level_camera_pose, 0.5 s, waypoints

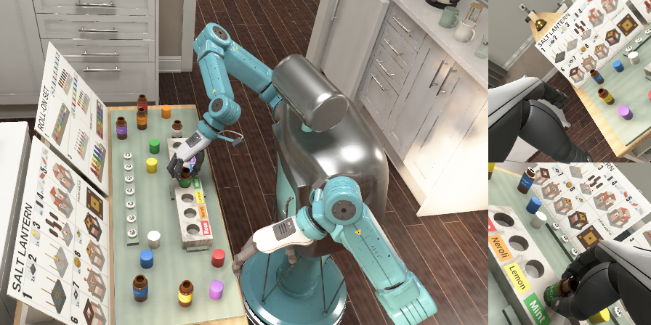R -46 910 896, -6 100 -4, -84 -7 -54, 29, tips 16 24 125, 21 68 125, 4 68 125. L 144 749 510, 0 100 0, 97 0 22, 96, tips 15 12 123, 21 -106 124, 4 -106 125. Base. Camera 996, 9 68 73, 99 -13 0
R489727474494600496416493446029t500500500i500500500m500500500 L536687378500600500597500522096t500500500i500500500m500500500 B500500500

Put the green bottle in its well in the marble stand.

R488724476495600496416494445047t499490500i500511500m500510500
